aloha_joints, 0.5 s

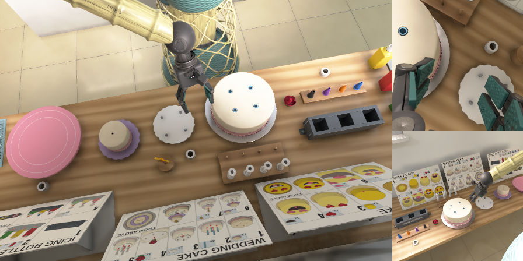R joints 138 40 40 127 -96 -49 75, 670 -159 135, 41 5 -91, 13 -99 0, 79. Torso joints 545. Base. Camera 1046 -216 915, -33 3 -94, 25 97 -6
[2.406, 0.695, 0.692, 2.224, -1.673, -0.854, 1.302, 0.70, 0.545, 0.000, 0.000, 0.000]

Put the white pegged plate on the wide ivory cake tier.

[2.467, 0.867, 0.550, 2.310, -1.780, -0.894, 1.339, 0.89, 0.545, 0.000, 0.000, 0.000]
